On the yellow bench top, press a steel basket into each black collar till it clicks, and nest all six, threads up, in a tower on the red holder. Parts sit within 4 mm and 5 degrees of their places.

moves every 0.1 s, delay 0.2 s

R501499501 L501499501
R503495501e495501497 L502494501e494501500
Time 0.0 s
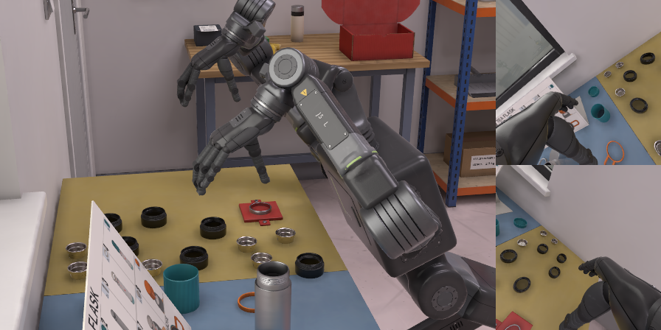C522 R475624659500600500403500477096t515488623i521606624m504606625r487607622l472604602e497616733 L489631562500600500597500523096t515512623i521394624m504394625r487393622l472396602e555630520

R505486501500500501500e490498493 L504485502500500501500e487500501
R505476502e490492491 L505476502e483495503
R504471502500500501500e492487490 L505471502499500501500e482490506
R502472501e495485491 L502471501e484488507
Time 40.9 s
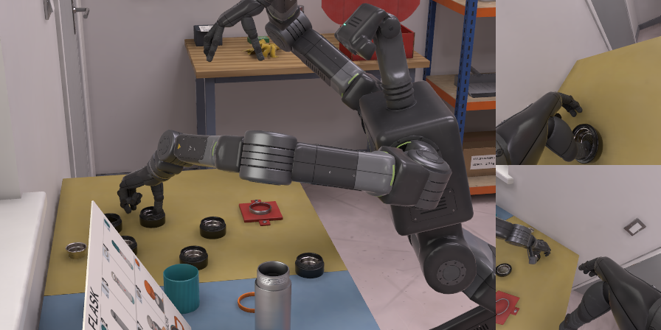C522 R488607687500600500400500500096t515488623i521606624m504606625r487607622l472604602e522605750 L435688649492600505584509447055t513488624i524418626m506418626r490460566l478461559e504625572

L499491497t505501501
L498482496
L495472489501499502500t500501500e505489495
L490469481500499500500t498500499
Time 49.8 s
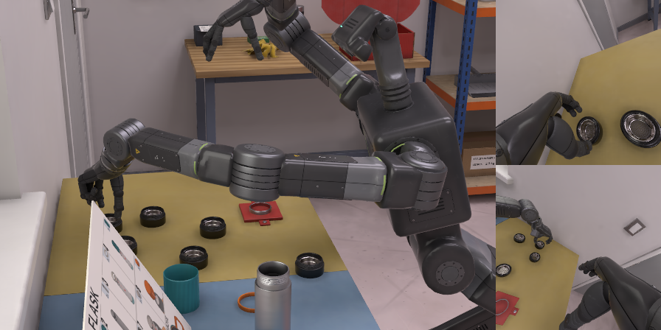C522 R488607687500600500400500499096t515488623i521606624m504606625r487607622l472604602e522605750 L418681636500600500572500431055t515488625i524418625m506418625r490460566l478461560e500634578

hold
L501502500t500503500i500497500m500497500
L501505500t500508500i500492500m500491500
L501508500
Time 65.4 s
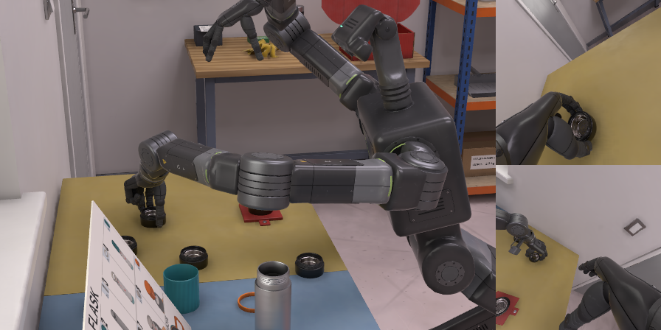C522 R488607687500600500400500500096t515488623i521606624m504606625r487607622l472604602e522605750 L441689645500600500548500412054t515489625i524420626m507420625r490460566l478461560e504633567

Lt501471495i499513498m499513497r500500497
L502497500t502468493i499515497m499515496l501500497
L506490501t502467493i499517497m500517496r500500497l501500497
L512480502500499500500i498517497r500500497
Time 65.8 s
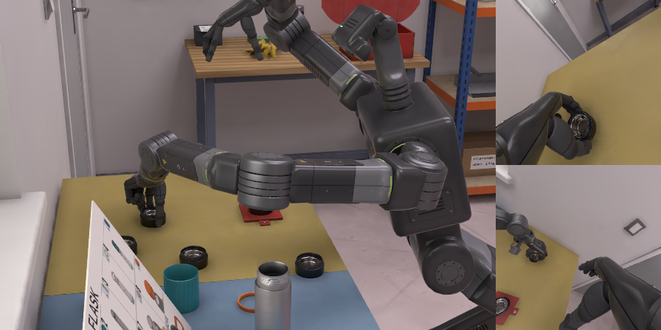C522 R488607687500600500400500500096t515488623i521606624m504606625r487607622l472604602e522605750 L441689645500600500548500412051t515487624i524421625m506420625r490460564l479461557e504633567

L523469503500498500500t502469493m500516496l500500498e509479491
L534464505500498500500t502472494i498515498m500514497r500500497l500500498e512471490
L545469507500498500500t502475495i499513498m500513497l500500498e515471487
L553478509500497500500t501477496i499512498m500512497r500499497l500499498e515474487
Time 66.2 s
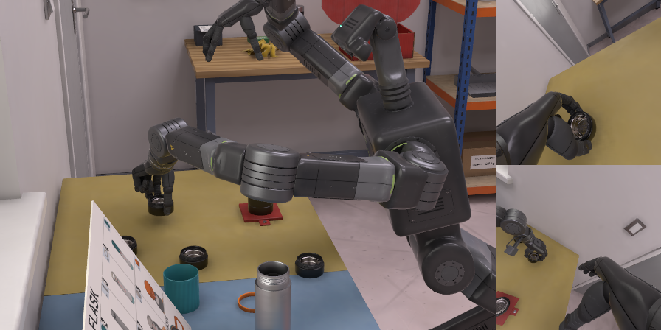C522 R488607687500600500400500499096t515488623i521606624m504606625r487607622l472604602e522605750 L450678647500600500550500414051t515487625i524421625m506421625r490460561l479461555e508625563

L556489510500497500500t501480497i499511499m500511498l500499498e516476489
L557495510500497500500t501481497i499510499m500510498r500499498e515477492
L557500510500497499500t501482498i499509499r500499498l500499499e514477496
L557498510500497499500l500499499
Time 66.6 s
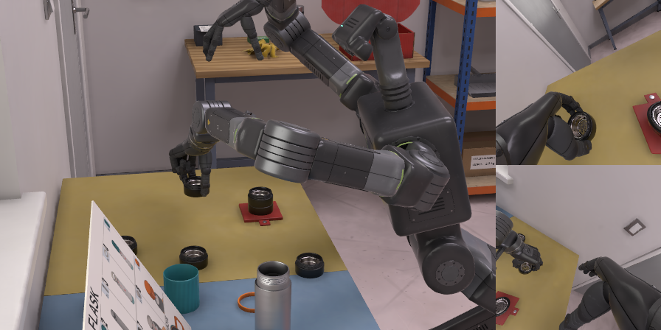C522 R488607687500600500400500499096t515488623i521606624m504606625r487607622l472604602e522605750 L469672650499600500553500415052t515488624i524421625m506421625r490459558l478460552e513616559

L555499509500497499500t501481498i499510499r500499499
L549499509500497499500t501478497i498511499r500499499l500499499
L540500507500497499500t502477496m500511497
L529501505e505487507
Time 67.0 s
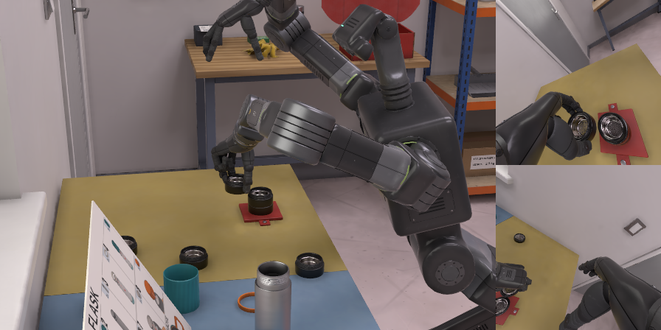C522 R488607687500600500400500499096t515488623i521606624m504606625r487607622l472604602e522605750 L494672655500600500558500418052t515488625i524421626m506421625r490458556l478459551e519605559

L517502503500499500500e502493505
L508502501t501477496i499512498e500498503
L503501500
hold
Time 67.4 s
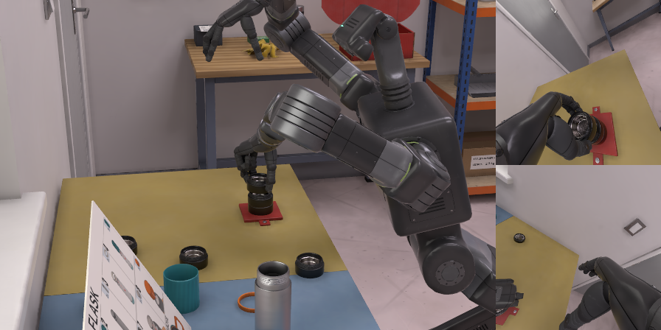C522 R488607687500600500400500500096t515488623i521606624m504606625r487607622l472604602e522605750 L502673656500600500559500419052t515488624i524421626m506421625r490458556l478458551e520602561

L501499500
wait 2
L501501500500502500500
L501502500500505500500t501478497i499511499m500511498
L500502500500509500500
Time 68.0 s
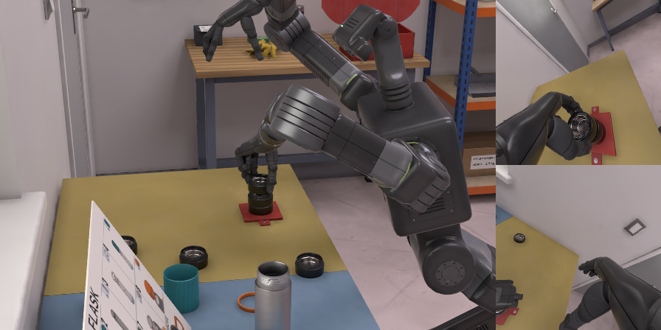C522 R488607687500600500400500499096t515488623i521606624m504606625r487607622l472604602e522605750 L502674656500600500559500419052t515488624i524421626m506421625r490458556l478458551e520602561

L500502500501513500500
L501502500501515500500
L501502499500513500500
L501500500500508500500t501480497i499510498m500510497
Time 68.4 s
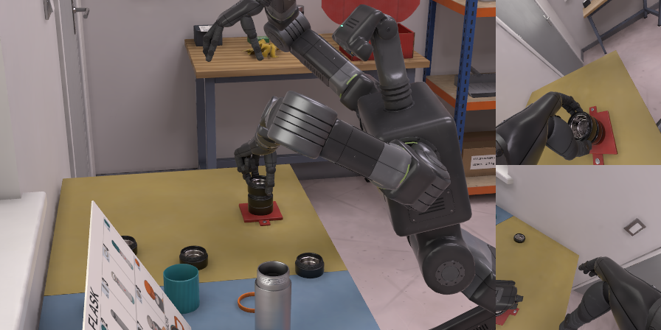C522 R488607687500600500400500499096t515488623i521606624m504606625r487607622l472604602e522605750 L502675656500600500549500413052t515488624i524421626m506421625r490458556l478458551e519605559

hold
hold
L501499499t501478497
L501500499t501483498i499508499m500508499
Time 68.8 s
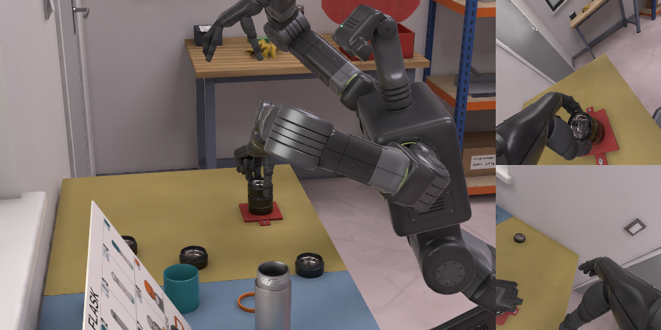C522 R488607687500600500400500500096t515488623i521606624m504606625r487607622l472604602e522605750 L502676657500600500537500407052t515488624i524421625m506421625r490458556l478458551e518609558

L501502499t500494500i500503500m500503500
L501503500t500501500i500499500m500499500
L501503500t500501500i500499500
Lt500502500i500498500m500498500
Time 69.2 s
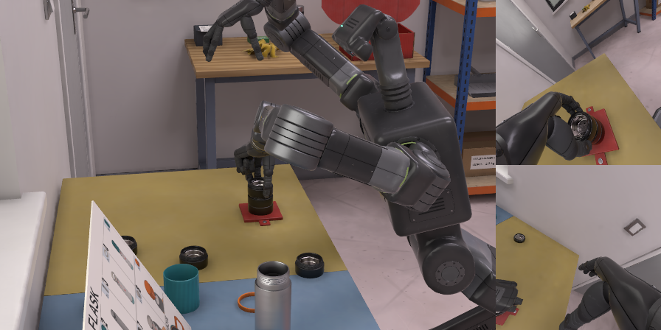C522 R488607687500600500400500499096t515488623i521606624m504606625r487607622l472604602e522605750 L502676656500600500538500407052t515488624i524421625m506421625r490458556l478458551e518609557

Lt500502500i500498500m500498500
L501496500t500505500i500494500m500494500r500501502l500501501
L501489499t500507500i500491500m500491500r500503503e504494499
L500481497t500505500r500502506l501502505
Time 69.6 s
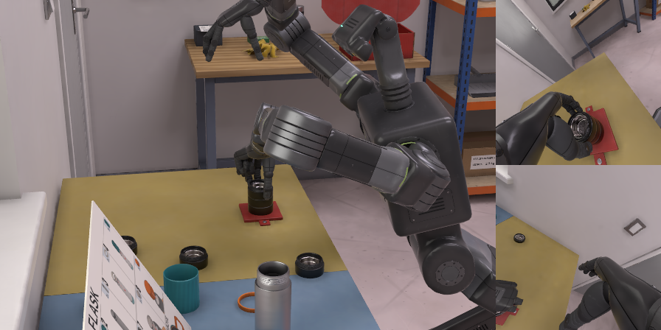C522 R488607687500600500400500500096t515488623i521606624m504606625r487607622l472604602e522605750 L502677656500600500538500407058t515491625i524418625m506418625r490458556l478458551e517610558

L497473492i499496500l501501504
L493470487500499500500l501501506
L488478479r500500502
L484488471500498500500r500500502l500501504
